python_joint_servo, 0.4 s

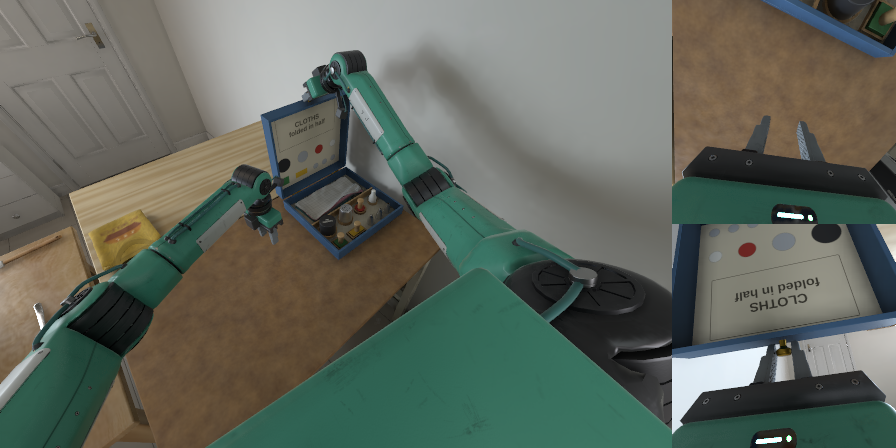R joints 59 30 -19 67 -138 65 -6, 882 -410 1170, 80 14 -58, -17 98 0, 22. L joints 64 -7 -73 56 57 -91 -11, 643 -125 909, 0 0 -100, -93 -36 0, 40. Torso joints 731. Base. Head -31 49. Camera 125 -44 1519, 56 -34 -75, -52 -85 0
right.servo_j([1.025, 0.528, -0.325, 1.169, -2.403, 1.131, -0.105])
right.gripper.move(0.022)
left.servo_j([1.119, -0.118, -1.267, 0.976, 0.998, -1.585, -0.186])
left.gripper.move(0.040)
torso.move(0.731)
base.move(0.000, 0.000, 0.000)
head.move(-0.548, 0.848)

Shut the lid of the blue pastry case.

right.servo_j([0.934, 0.600, -0.301, 1.342, -2.380, 1.194, -0.039])
right.gripper.move(0.015)
left.servo_j([1.119, -0.117, -1.267, 0.977, 0.998, -1.585, -0.186])
